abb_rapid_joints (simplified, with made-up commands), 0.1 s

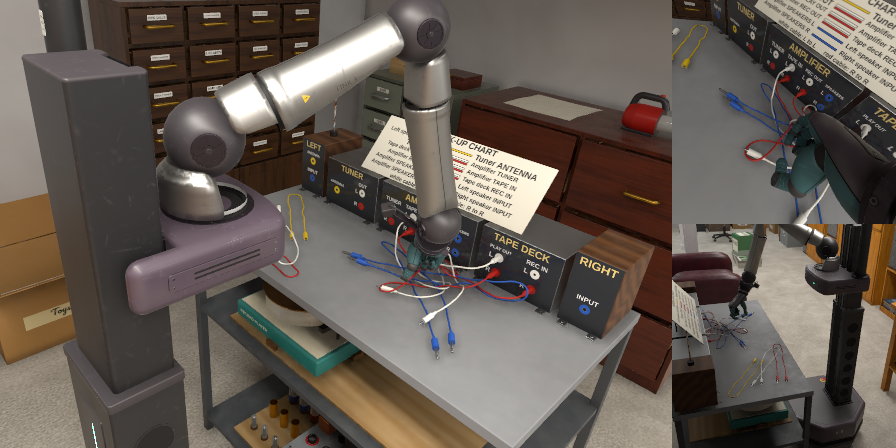R joints 26 63 1 100 -89 -36 50, 510 -66 60, -11 24 -97, 91 41 0, 11, tips 17 28 106, 17 66 108, 6 43 74, -10 40 66, -21 39 59. Torso joints 820. Base. Camera -328 -666 697, 63 63 -46, 73 -68 6
MoveAbsJ [25.9,63.3,0.9,100.4,-89.4,-35.6,50.1], v10, fine, tool0;
g_MoveTo 11.4;
Set_thumb [17.4,27.9,106.3];
Set_index [17.4,65.6,107.5];
Set_middle [6.2,43.1,74.1];
Set_ring [-9.6,39.8,65.7];
Set_little [-21.2,38.8,59.2];
Set_torso [819.8];
Set_base [0.0,0.0,0.0];

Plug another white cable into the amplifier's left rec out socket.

MoveAbsJ [25.4,63.5,0.6,100.0,-91.3,-36.2,50.7], v20, fine, tool0;
g_MoveTo 12.5;
Set_thumb [17.5,27.3,106.3];
Set_index [17.4,66.6,107.5];
Set_middle [6.1,43.2,74.4];
Set_ring [-9.7,39.7,65.7];
Set_little [-21.0,38.9,59.2];
Set_base [0.1,0.0,0.0];
